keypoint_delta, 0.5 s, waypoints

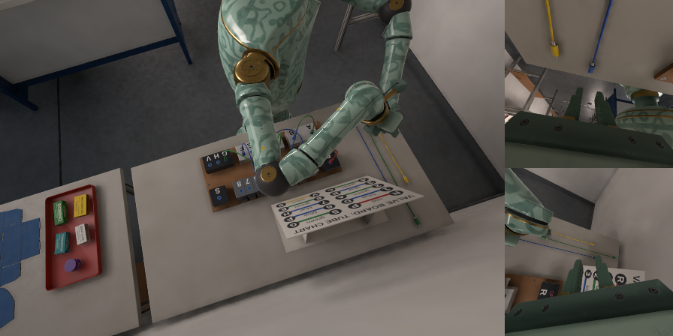R 367 667 339, 64 77 -3, 56 -49 -67, 24. L 373 897 601, -18 80 57, -96 0 -29, 24. Base. Camera 1801, -7 94 33, 100 7 0

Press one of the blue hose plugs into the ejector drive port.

R500500500 L500513501501501499501501498 B500500500
